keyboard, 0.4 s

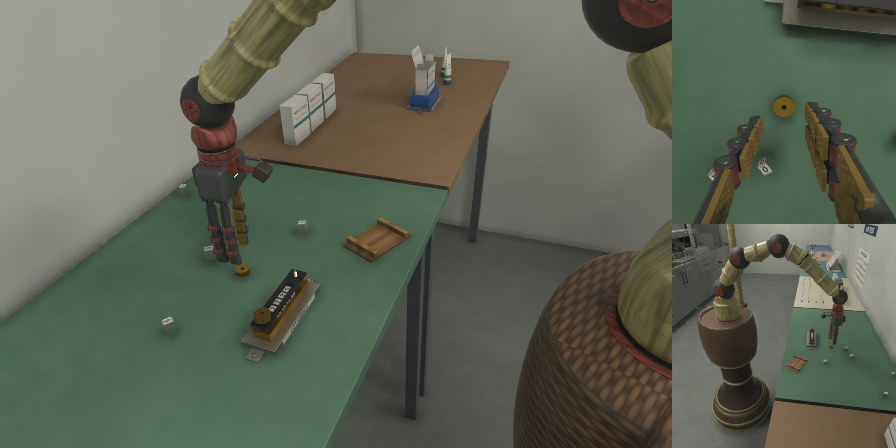R -224 546 747, -3 100 1, -27 0 -96, 45. Base. Camera 618, -4 57 82, 100 7 0

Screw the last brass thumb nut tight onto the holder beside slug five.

> d1 f10 w1 k1 q1 l1
